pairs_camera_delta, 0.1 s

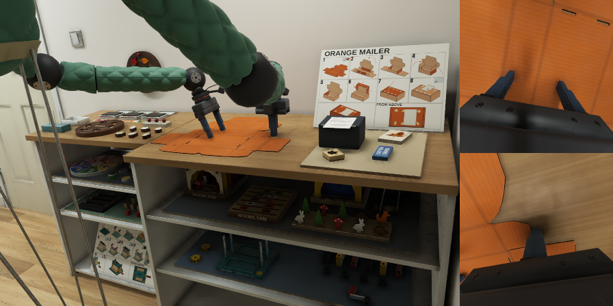R 157 -72 1340, 10 94 33, 89 6 -45, 0. L -51 -83 1414, 39 91 16, -45 34 -83, 86. Base. Camera 400, -9 -94 -33

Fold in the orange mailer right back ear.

R: position x=-6 y=-2 z=+3 rotation rx=+0.1 ry=-0.2 rz=+0.3 | L: position x=+1 y=+7 z=+2 rotation rx=+0.2 ry=-0.1 rz=-0.1 grip=-1 | base forward=+0 left=+0 turn_left=+0.0
